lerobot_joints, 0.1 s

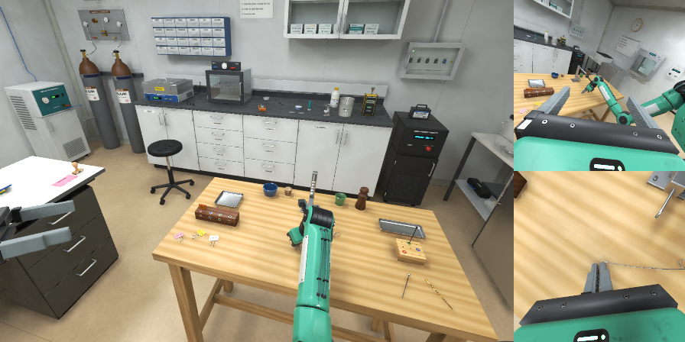R joints 29 -2 40 88 -4 -87 -36, 643 -495 19, 45 -4 -89, -8 -100 0, 4. L joints 47 37 -29 108 -65 59 -29, 572 81 424, 5 -99 -11, -98 -8 20, 110. Torso joints 747. Camera 135 -44 703, 76 -42 -50, -49 -87 0
{"right_j1.pos": 28.9, "right_j2.pos": -1.5, "right_j3.pos": 39.7, "right_j4.pos": 88.0, "right_j5.pos": -3.9, "right_j6.pos": -86.9, "right_j7.pos": -35.6, "right_grip.pos": 3, "left_j1.pos": 47.4, "left_j2.pos": 36.7, "left_j3.pos": -28.8, "left_j4.pos": 107.8, "left_j5.pos": -65.2, "left_j6.pos": 59.3, "left_j7.pos": -29.1, "left_grip.pos": 100, "t1.pos": 746.6}

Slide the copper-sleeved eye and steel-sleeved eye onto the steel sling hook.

{"right_j1.pos": 28.1, "right_j2.pos": -2.3, "right_j3.pos": 39.5, "right_j4.pos": 88.8, "right_j5.pos": -4.1, "right_j6.pos": -86.8, "right_j7.pos": -35.4, "right_grip.pos": 15, "left_j1.pos": 47.4, "left_j2.pos": 36.7, "left_j3.pos": -28.8, "left_j4.pos": 107.7, "left_j5.pos": -65.2, "left_j6.pos": 59.3, "left_j7.pos": -29.1, "left_grip.pos": 100, "t1.pos": 746.7}
